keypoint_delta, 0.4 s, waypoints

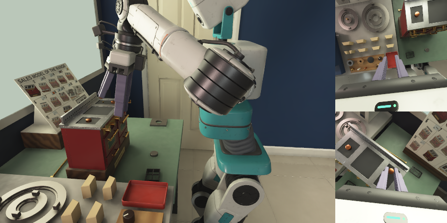R -297 303 940, -42 89 -19, -40 0 92, 20. L -131 228 569, -20 98 2, 12 0 99, 28. Base. Camera 592, 0 38 92, 100 1 0

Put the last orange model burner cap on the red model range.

R500506501492500518508500482 L500500500 B500500500
